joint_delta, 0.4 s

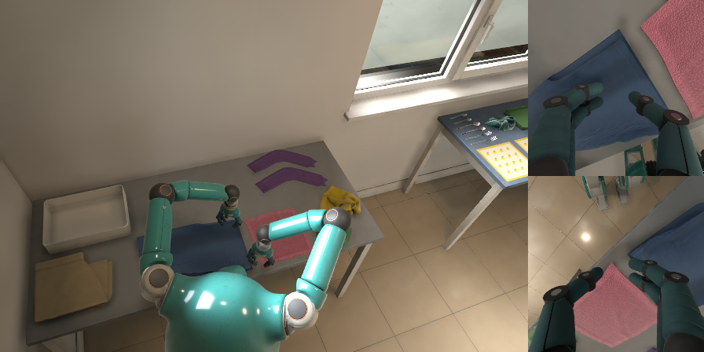R joints 113 44 -112 123 93 -51 17, 323 -68 99, 0 3 -100, 19 98 3, 36, tips 0 -27 146, 12 25 146, -12 26 147. L joints 101 42 -102 88 -78 68 -39, 488 109 98, 0 5 -100, -19 -98 -5, 36, tips 0 27 145, 12 -26 147, -12 -26 147. Torso joints 487. Base. Camera -442 -121 1567, 65 6 -76, 17 -98 7

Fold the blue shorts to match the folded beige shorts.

R477477524450525495310501t500500500i500500500m500500500 L499458492419522519617501t500500500i500500499m500500500 B500500500
